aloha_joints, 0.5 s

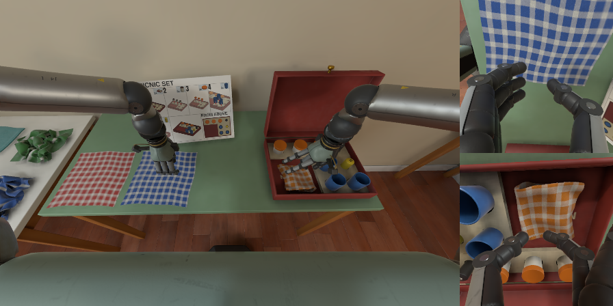R joints 107 58 -121 115 -71 0 52, 460 -320 108, 1 0 -100, -5 100 0, 20, tips 0 -20 144, 23 102 130, 0 17 146, -23 102 130. L joints 110 43 -124 116 -65 4 -20, 464 228 113, -1 0 -100, 100 0 -1, 30, tips 0 25 145, 23 -22 146, 0 -23 147, -23 -23 147. Torso joints 771. Base. Head 0 54. Camera 128 0 668, 58 0 -81, 0 -100 0
[1.912, 0.743, -2.172, 2.028, -1.137, 0.071, -0.342, 0.24, 0.000, 0.025, 0.145, 0.023, -0.022, 0.146, 0.000, -0.023, 0.147, -0.023, -0.023, 0.147, 1.868, 1.013, -2.119, 2.008, -1.233, 0.008, 0.903, 0.16, 0.000, -0.020, 0.144, 0.023, 0.102, 0.130, 0.000, 0.017, 0.146, -0.023, 0.102, 0.130, 0.771, 0.000, 0.000, 0.000, -0.001, 0.948]

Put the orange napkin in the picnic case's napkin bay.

[1.906, 0.742, -2.174, 2.025, -1.133, 0.066, -0.344, 0.24, 0.000, 0.025, 0.145, 0.023, -0.022, 0.146, 0.000, -0.024, 0.147, -0.023, -0.023, 0.147, 1.781, 1.036, -2.174, 1.938, -1.130, -0.061, 0.863, 0.19, 0.000, -0.021, 0.145, 0.023, 0.103, 0.129, 0.000, 0.020, 0.146, -0.023, 0.103, 0.129, 0.774, 0.000, 0.000, 0.000, -0.001, 0.948]
